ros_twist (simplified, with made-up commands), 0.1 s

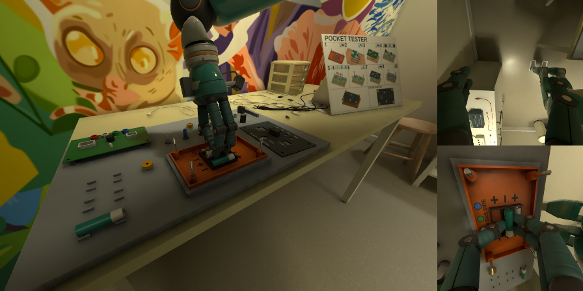R 402 -181 44, -34 1 -94, -94 -2 34, 10, tips 0 -15 145, 12 12 147, -12 12 147. L 338 506 386, 0 0 -100, 0 -100 0, 126, tips 0 75 145, 12 -74 147, -12 -74 147. Base. Head -31 31. Camera 174 -47 206, 73 -44 -51, -52 -86 0

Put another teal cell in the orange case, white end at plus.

right_twist: {linear: {x: 0.000, y: 0.000, z: 0.000}, angular: {x: 0.00, y: 0.00, z: 0.00}}
right_gripper: {position: 0.000}
right_thumb: {thumb_x: 0.000, thumb_y: -0.022, thumb_z: 0.006}
right_index: {index_x: 0.000, index_y: 0.013, index_z: 0.002}
right_middle: {middle_x: 0.000, middle_y: 0.022, middle_z: 0.001}
left_twist: {linear: {x: 0.000, y: 0.000, z: 0.000}, angular: {x: 0.00, y: 0.00, z: 0.00}}
left_gripper: {position: 0.126}
left_thumb: {thumb_x: 0.000, thumb_y: 0.000, thumb_z: 0.000}
left_index: {index_x: 0.000, index_y: 0.000, index_z: 0.000}
left_middle: {middle_x: 0.000, middle_y: 0.000, middle_z: 0.000}
cmd_vel: {linear: {x: 0.000, y: 0.000}, angular: {z: 0.00}}
head: {pan: 0.00, tilt: 0.00}
